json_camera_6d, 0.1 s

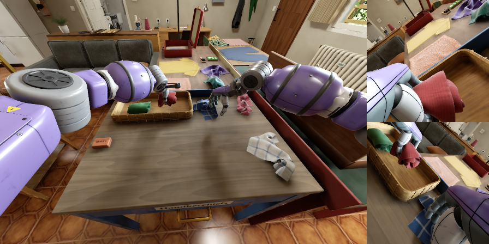R 155 -61 567, 0 71 71, -50 -62 61, 52, tips 15 13 124, 21 80 125, 4 81 125, -13 81 121. L -98 -120 670, -1 63 78, 9 77 -63, 11, tips 15 -28 125, 22 -55 126, 4 -54 125, -13 -48 121. Base. Head -5 45. Camera 1266, 0 -71 -71
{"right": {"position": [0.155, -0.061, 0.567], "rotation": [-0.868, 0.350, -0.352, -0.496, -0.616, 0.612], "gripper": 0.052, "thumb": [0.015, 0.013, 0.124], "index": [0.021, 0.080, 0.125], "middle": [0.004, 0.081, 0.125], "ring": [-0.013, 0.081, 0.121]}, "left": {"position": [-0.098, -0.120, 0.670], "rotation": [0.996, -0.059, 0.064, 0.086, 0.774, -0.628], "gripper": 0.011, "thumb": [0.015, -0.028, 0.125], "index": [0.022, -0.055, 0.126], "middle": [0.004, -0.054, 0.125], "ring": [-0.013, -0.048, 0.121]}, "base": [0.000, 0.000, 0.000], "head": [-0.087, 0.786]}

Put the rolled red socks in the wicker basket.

{"right": {"position": [0.155, -0.061, 0.567], "rotation": [-0.868, 0.349, -0.353, -0.497, -0.616, 0.611], "gripper": 0.053, "thumb": [0.015, 0.013, 0.124], "index": [0.021, 0.081, 0.125], "middle": [0.004, 0.081, 0.125], "ring": [-0.013, 0.080, 0.122]}, "left": {"position": [-0.098, -0.111, 0.681], "rotation": [0.996, -0.060, 0.063, 0.086, 0.778, -0.623], "gripper": 0.000, "thumb": [0.015, -0.032, 0.124], "index": [0.021, -0.052, 0.125], "middle": [0.004, -0.053, 0.125], "ring": [-0.013, -0.047, 0.121]}, "base": [0.000, 0.000, 0.000], "head": [-0.087, 0.789]}
